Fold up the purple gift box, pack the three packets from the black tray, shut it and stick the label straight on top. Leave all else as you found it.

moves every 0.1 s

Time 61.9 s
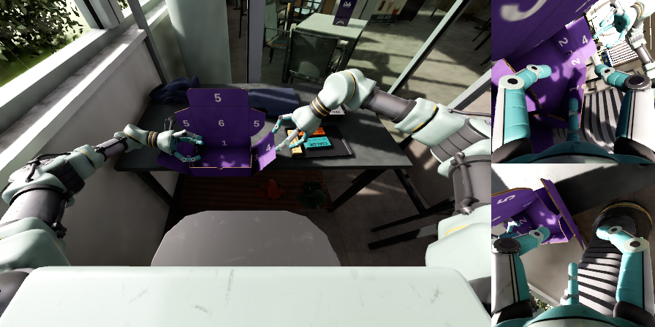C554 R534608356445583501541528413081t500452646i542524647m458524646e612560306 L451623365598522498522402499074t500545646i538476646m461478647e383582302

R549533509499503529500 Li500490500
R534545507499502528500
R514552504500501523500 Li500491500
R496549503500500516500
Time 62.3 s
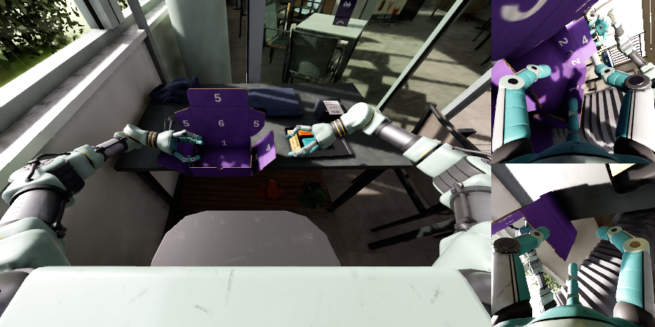C554 R545623359421561502528539412081t500451646i542524647m458524646e619575294 L451623365598522498522402499075t500545646i539476647m461478647e383582302

R479539501501500509500
R470525501
R466507501 Li500492499
R465493501500500501500
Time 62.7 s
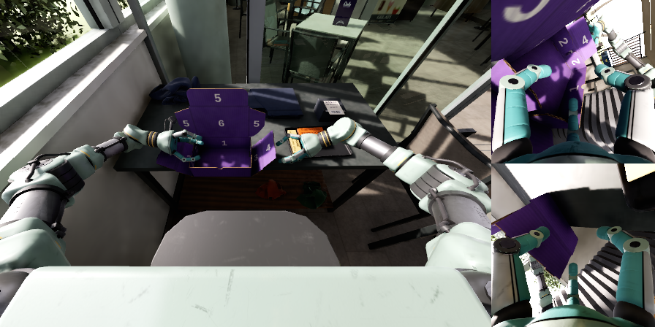C554 R536631359418557502526541413081t500451646i542524647m458524646e613584295 L451623365598522498522402499074t500545646i538476647m461478647e383582302

R466483503500500502500
R466480503500500503500 Li501492500m495481499
R466479503500500501500
R464481502500500499500 Li501492500
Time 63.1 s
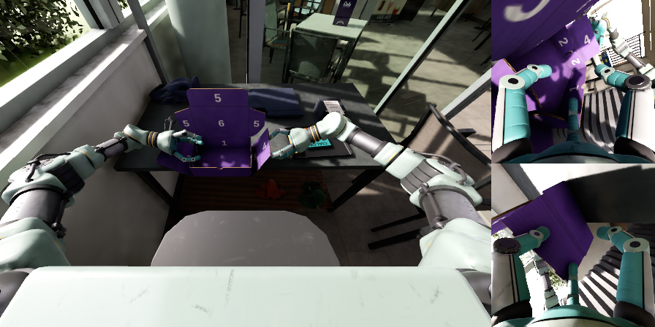C554 R524625361416555502525542413081t500451646i542524647m458524646e610584299 L451623365598522498522402499074t500545646i539477647m461478647e383582302

R463484501500501496500
R461489501501501494500 Li501492500
R461492500502502491500 Lm495481498
R461497499502502487500 Li501493500
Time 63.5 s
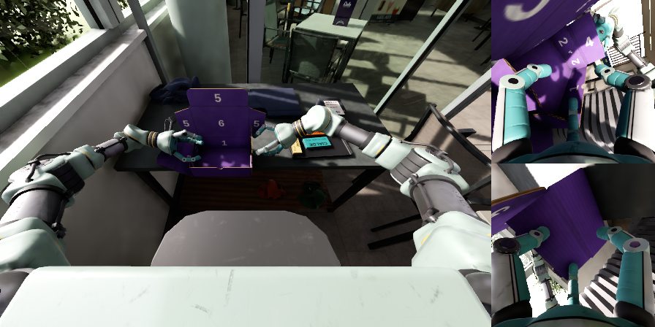C554 R510621361421561504527540413081t500451646i542524647m458525646e604581305 L451623365598522498522402500074t500545646i539477647m461478647e383582302

R465502499503504479500
R469506499504504472500 Lm495481497
R473510499505504466500m498499501
R477514499505503463500
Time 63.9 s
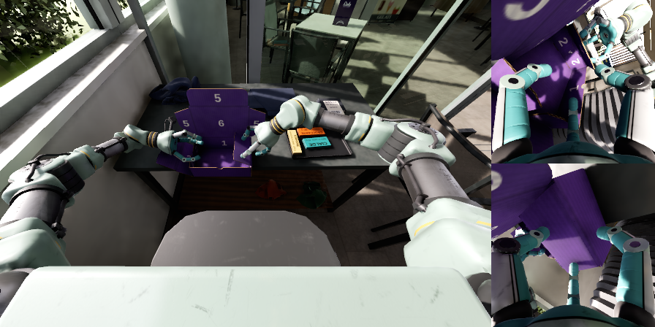C554 R501624361446584509536533413081t500451646i542524647m459525646e594571316 L451623365598522498522402500073t500545646i539478647m462478647e383583302

R480516500504503461500m497499501
R484517500502502461500m500499501
R489516500501501464500t500506499i493496499m508496499 Lm493480498
R494515500501500469500t500513498i485491497m516491497
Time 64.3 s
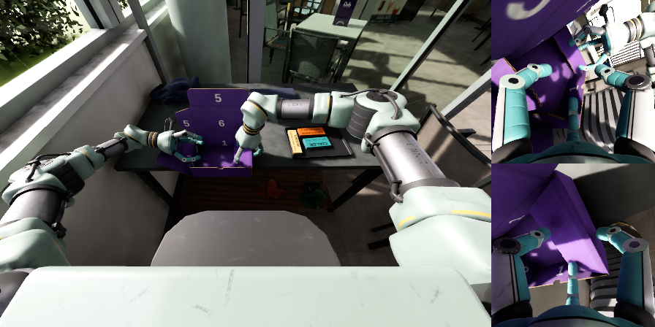C554 R497631361488599512546516413074t500455646i539522646m461522646e570558328 L451623365598521498521402500073t500545646i539478647m463479647e384583302

R499513500501500476500t500522496i474485493m527485492 Li500492499
R502511500500500482500t500521495i475485491m527485491 Lm492479498
R502510499500500486500t500510498i482490495m515493496
R501509498500500489500t500491504i502502503m488510506
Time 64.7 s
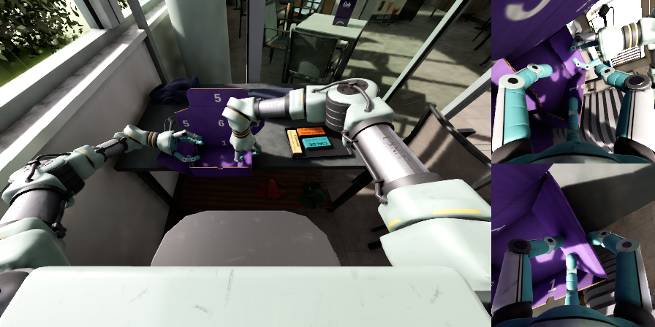C554 R498634361511599512548505413035t500475642i528515644m482507640e555553330 L451623365598522498522402500073t500545646i539478646m463478647e383583302

R500509498500500492500i505504504m482515508
R502508497500500494500t500494503i502502503m483515508 Li501491500m491479498
R504507497500500496500i499500501m491511504
R505505497500499497500t500504500i495497500m503502501
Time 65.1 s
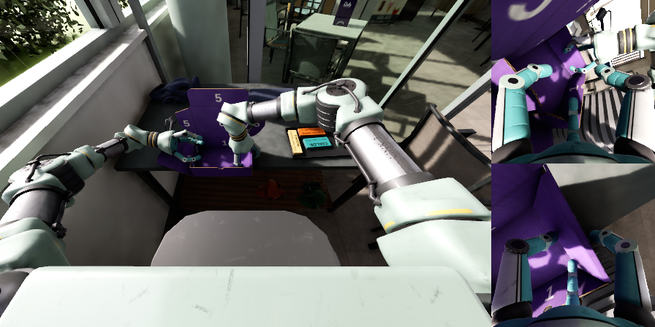C554 R499637361518598512548502413058t500466646i530518647m464520649e550553330 L452623365598521498521402500073t500545646i539478646m462478647e384583302

R505504497m507497498
R506504497t500505500i494497499m508496498 Lm491478497
R506503498t500504500m508496498
R506503498t500504500i495497499m512496499
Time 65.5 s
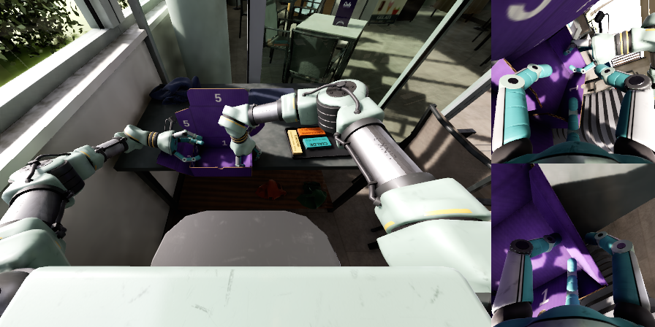C554 R501638360519598512549501413046t500472646i525515647m468516647e551554330 L451623365598521498521402500073t500545646i539478646m462478647e384583302

R505502498i498499500m509497499 Li501491500
R505502498500500501500t500511496i486491494m516493494
R506502498t500522490i474485485m528487486 Lm491478497
R507502498501500501500t500528486i469482479m535484479
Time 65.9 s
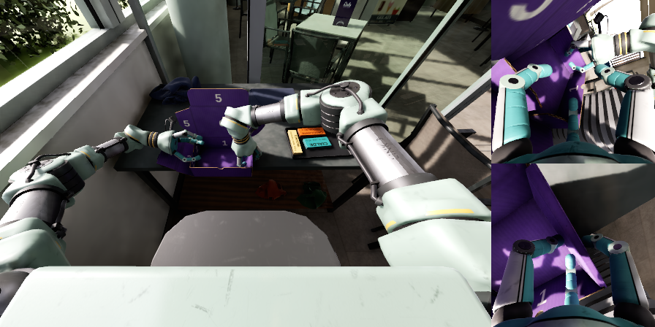C554 R502639359517598512549502413026t500477645i518512645m481504642e553554330 L452623365598521498521402500073t500545646i538478647m461478647e384583302

R508502497501500501500m528489484
R509502497501501501500t500523488i471480479m519496491 Li502490500
R507500497501501502500t500519491i471480479m510502499
R503498497i477483482m510501498
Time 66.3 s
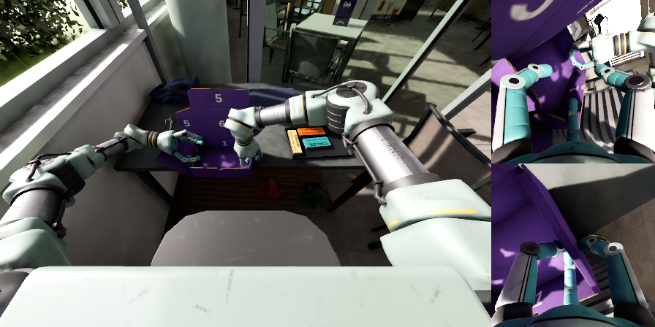C554 R503639358515598514550505413006t500488642i510509642m493497636e556554330 L451623365598521498521402500074t500545646i538478647m461477647e384583302

R503496498501501503500t500517491
R504494499502501503500
R504492499502501503500t500520488i474481480m513500495
R504492499502501502500t500521488m516498492 Li503490499
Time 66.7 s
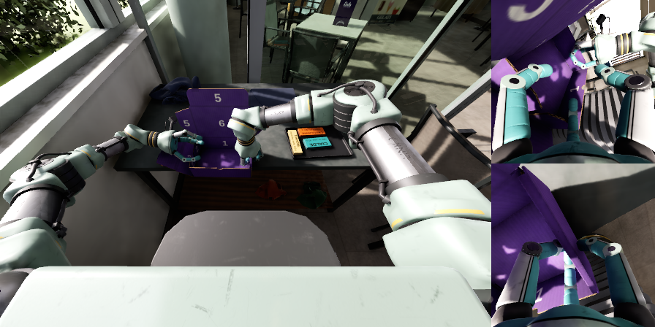C554 R504637358511598516550508414005t500488643i510508643m493497637e560554330 L452623365598521497521402500074t500545646i538478647m461477647e384582302

R504495500501501502500
R504497500t500521486m517497490 Li503489499
Lm492480497
hold
Li504489499m493480498
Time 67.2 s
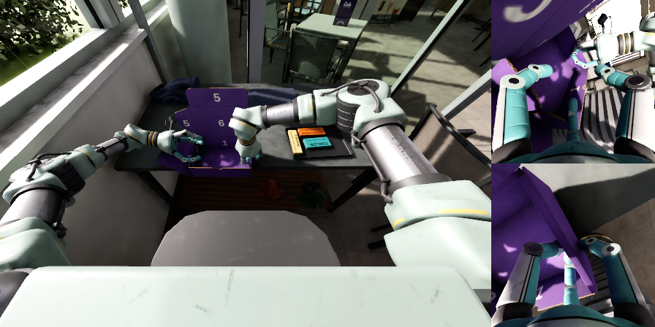C554 R504636357510598517550510414005t500488644i510508644m494497638e561553330 L452623365598521497521402500074t500545646i538478647m461477647e384582302

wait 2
Rt500520487i478483483m515499492 L499504493
Rt500517489i482485487m511501495 L497491491500499500500t500503500i508486499m490479497
Rt500515491i485487490m508503497 L495480487496496503500i508486499m489480497
Rt500513492i487488491m506504498 L493474485491492507500i507490499m492484497e471474481
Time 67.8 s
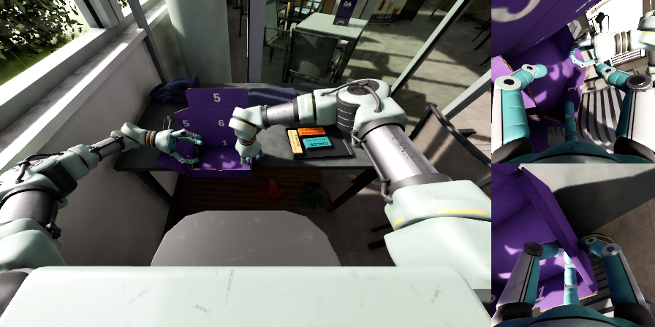C554 R504636357510598516549509414005t500489644i510509645m494498638e561553329 L451620362597523498523403501090t500547646i543469646m455463646e380580298

R503498499502500500500t500511493i488488492m505504499 L498475484482487514500i503494499m496492498e470461483
Rt500510494i490489493m503504501 L504479485476484520500i499506501m505510502
R501498498503499500500t500502499i496491497m498507503 L508485487472481523500i496510501m507517502
R500498499503498500500i497491497m498508503 L510487489472480524500i496510501m507515502
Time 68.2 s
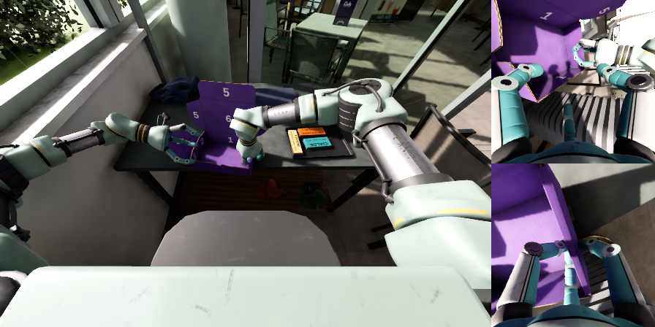C554 R505636357511598518550511414006t500489643i509510645m493498639e562553329 L451613357589544506541414531090t500548646i545470646m455465646e370565293

R500498499504497501500t500502499i498491497m498508503 L511489491471479524500m503511501
R499499499505497501500 L512491493473477523500
R500499498505497501500t500503499i496491497m502505501 L514494495474475522500
R500499498505497500500i494491497m504503500 L515496497476473520500
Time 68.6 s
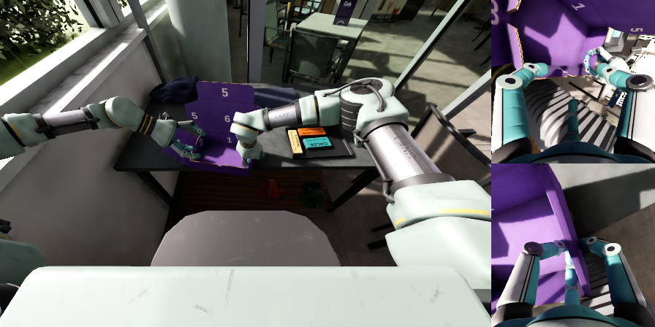C554 R504636357509597524552515416008t500489644i511509645m490501640e563553329 L454611355571570509548444567082t500548646i543475647m458475647e371549296

R500498498504497500500i495492497m503503500 L517498500478470519500
R500499499504497500500 L518500502481469519500
R500499499504497500500t500503499i494492496 L521501504481466520500i500501500
R501499499505497500500 L523502506479463522500
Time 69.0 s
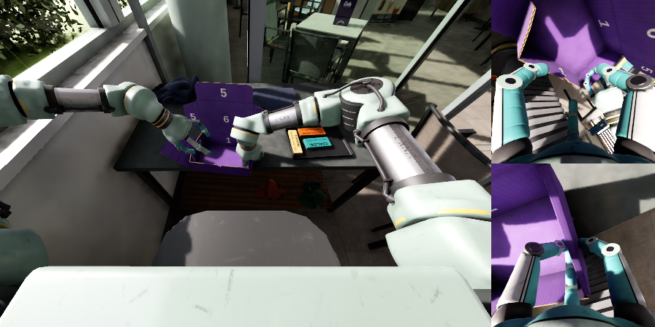C554 R504636357509595529555519419007t500489644i511509646m491500641e563552329 L459612356548587511528473592082t500548646i543475647m458476647e382533306

R500498498505497501500m503503500 L527503507478459523500
R501498499504498501500t500502499 L531505510479457522500
R501499498503498500500 L537508514482456519500
R501499499 L545513518485455514500
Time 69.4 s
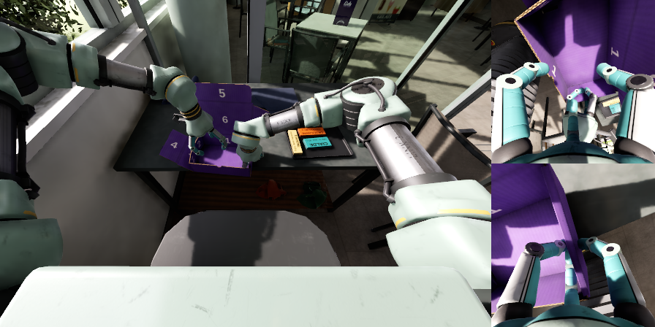C554 R504636357508594534557524422007t500489644i511509646m491500641e563552329 L469615359519598504481500598082t500548646i543476647m458476647e407523320

Ri494493496 L549516520490458509500
L550517519494464505500
Rm503503499 L545515515498475503500
L540514509499486501500
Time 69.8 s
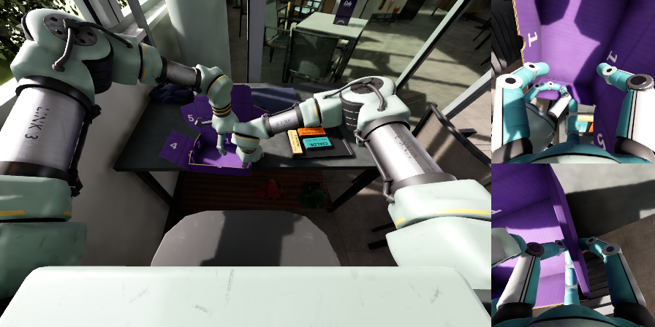C554 R504636357508594534558524422007t500489644i511509646m491500641e562552328 L485621366509600500439506579081t500548646i543476647m458476647e431528328

L529510504
L516506501
Rt500502500 L506501500
hold
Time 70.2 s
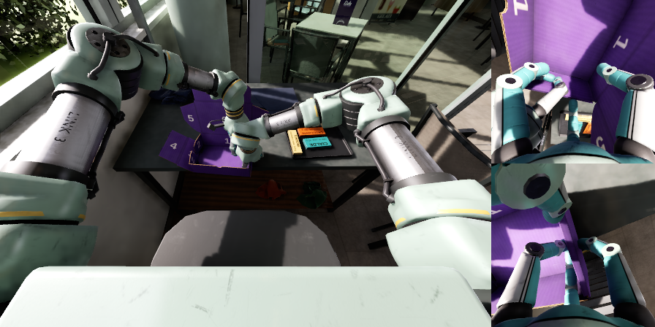C554 R503636357508594534558524422007t500489644i511509646m491500640e562552328 L493624367508600500436506576081t500548646i543476647m458476647e438532329

Rm504503499
hold
Ri493494496
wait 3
R500498498m504502499 L499498497
hold
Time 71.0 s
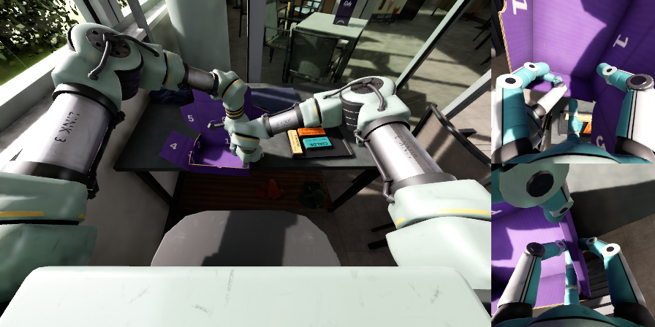C554 R504636357508594534558524422007t500489645i511510646m491500640e562552328 L493624367509600500436506576081t500548646i543476647m458476647e438531329

hold
Ri494494497
hold
Rt499503499i492493496m506501498
Rt499503499 L500499499
Rt499503499 L501501502500505500500
Rt499503499 L501504504500509500500
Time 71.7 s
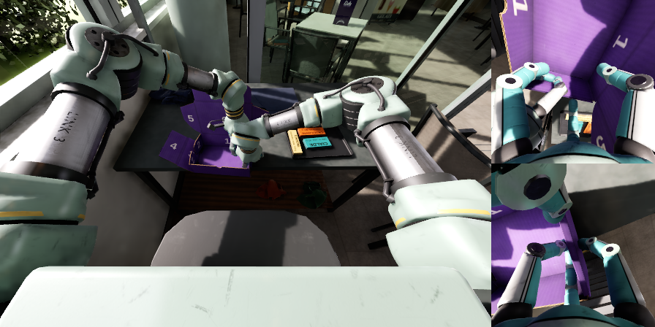C554 R504636357508594534558524422006t500490645i511510646m491500641e563552329 L493624367509600500437506577081t500548646i543476647m458476647e438532330

Rt499503499 L501507503500509500500
Rt499503499i491493496 L500509501
Rt499503499 L498512499
Rt499503499 L495515499
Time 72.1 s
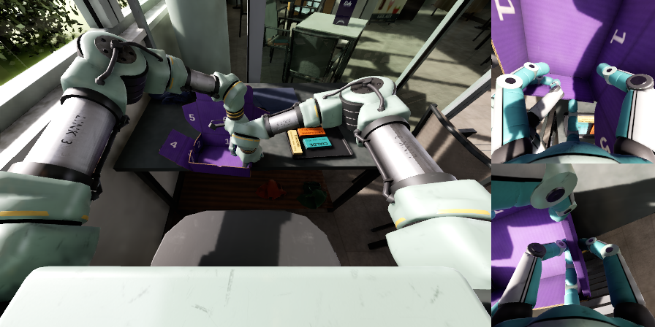C554 R504636357508594534558524422007t500490645i510510647m491500641e562552329 L494626369509600499443506582082t500548646i543476647m458475646e439534330

Rt499504498i490491494m508500496 L492519499
Rt499505497i489490493m510499495 L491524499
Rt499506496i487489491m511499494 L490527499m500505502
Rt499506496 L490531499
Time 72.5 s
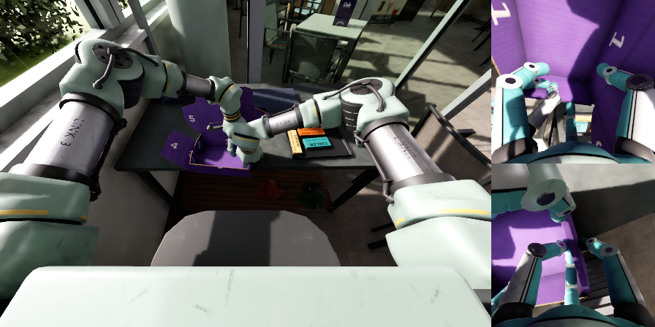C554 R504637358508594534558524422006t500490645i510510647m492500641e563553330 L492629371514599501444507583085t500548646i543476647m456468643e436537332

Rt499507497i486488491m512498494 L491530498m504508505
Rt499507497 Lm506511506
Rt499506497m511499494 Lm507514507
Rt499506497i485488491m511499494 Lm509517507
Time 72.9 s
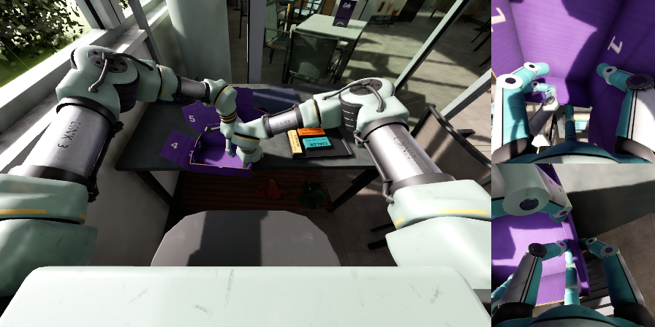C554 R504637358508594534558524422005t500491645i510511647m492500641e563553330 L491630372518598501444509583089t500548646i543476647m453464642e433539332

Lm511519507
Rt500509496 L499522495m512522507
L503509495m514524506
Ri486487490 L505494494m515526505
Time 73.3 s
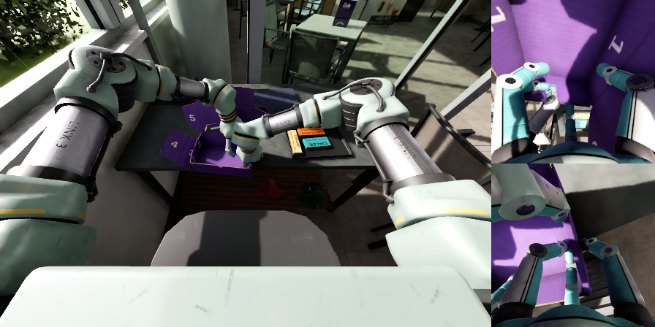C554 R504636359508594535558524422005t500492645i510511648m493500641e563553330 L491629371519598501445510583087t500548646i543476647m454466646e432539332

L498482494m514525503
L485473494499500510500m511524500
Rt500506497i488488492m508500496 L469466491501505506500m501503498
Rt500504498i490489494m505501498 L454467487502513502500m494489498
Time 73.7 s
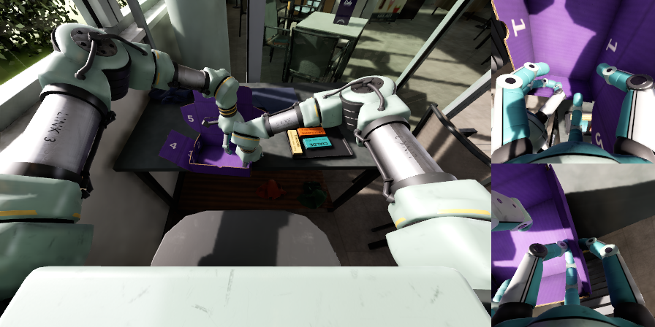C554 R503636357508594534558524422005t500492645i511511648m493500641e562552328 L487621368510600499445506583073t500548646i543476647m466491649e431530328

L443474484503525499500m492485498e450478484
L438480483503535498500
Ri490489493 L437484483504541497500e439494477
L443486484504540497500e440504476
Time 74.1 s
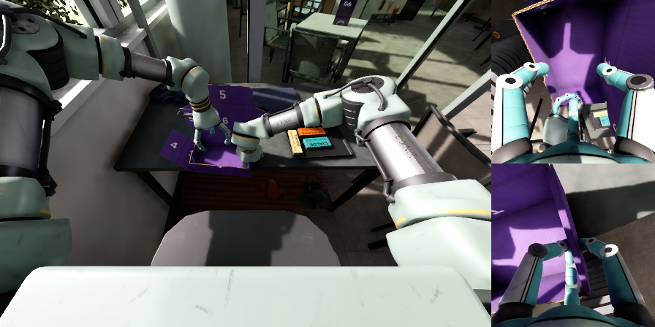C554 R504636357508594534558524422005t500491646i511511648m492500641e563552329 L466613363512599500480503598081t500549646i543476647m458477647e412523322

R501499499 L461491488503527498500
L482495493501513499500
L497498497500504500500
Rt500503498i490488493m506500498
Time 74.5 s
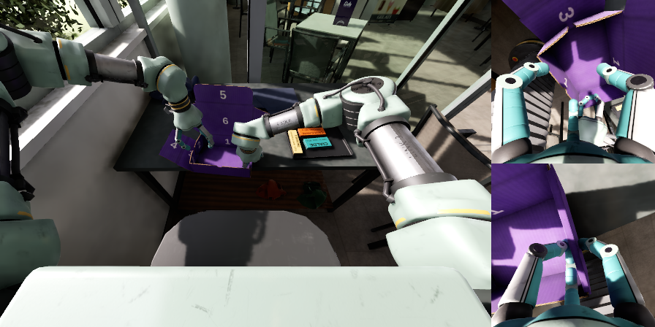C554 R504636357508594534558524422005t500491646i511510648m492500641e563552329 L456611361514599499504500600081t500549646i543476647m458476647e401524317

hold
R501499499 L497499499500501500500
R506498499500499500500 L476499498503510496500
R512498500500497501500 L452499497505520491500
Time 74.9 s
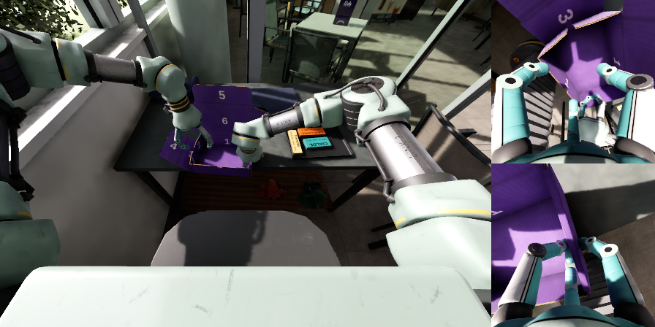C554 R504636357508594534558524422006t500490646i511509648m492499641e563552328 L454612361515599499507500600081t500549646i543476647m458476647e398524316

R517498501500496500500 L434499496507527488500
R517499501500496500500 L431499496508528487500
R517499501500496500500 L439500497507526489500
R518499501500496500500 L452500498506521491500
